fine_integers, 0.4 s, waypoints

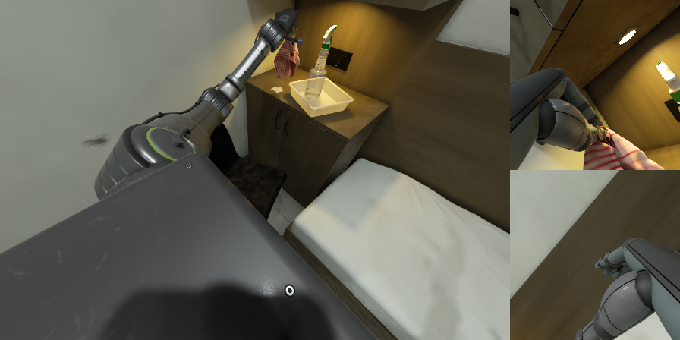R 670 -518 921, 65 76 -1, 75 -65 13, 114, tips 18 -13 147, 25 124 148, 5 125 149, -15 125 145, -33 123 122. L 865 670 1118, 69 33 -64, -57 -28 -77, 0, tips 17 -47 149, 19 -64 150, 8 -54 74, -12 -51 67, -26 -49 60. Camera 104 57 1361, 40 46 -79, 76 -66 0
66966,-51767,92075,-17044,-9180,-17852,11420,1775,-1264,14699,2509,12407,14843,470,12464,14914,-1493,12507,14473,-3343,12295,12239,86467,67000,111793,-19779,12401,-5865,0,1681,-4711,14876,1935,-6350,15010,783,-5377,7423,-1187,-5145,6665,-2603,-4948,6042

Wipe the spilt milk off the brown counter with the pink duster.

66990,-51731,92079,-17023,-9186,-17867,11420,1774,-1264,14699,2510,12406,14843,469,12463,14914,-1494,12507,14473,-3343,12294,12240,91401,73777,111771,-20344,11919,-5369,0,2209,-8357,13214,2730,-2584,13099,793,-5298,7491,-1238,-5088,6719,-2520,-4864,6092
